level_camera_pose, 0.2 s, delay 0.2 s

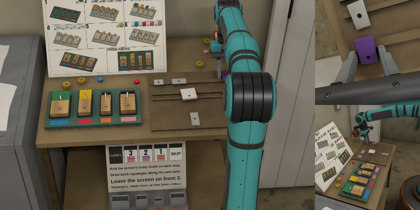R 233 1185 1404, 3 97 -26, -100 2 -5, 40. Camera 1211, 0 69 73, 100 1 0
R558796601503597474400502495040

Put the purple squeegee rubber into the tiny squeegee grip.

R558796601503597474400502495000
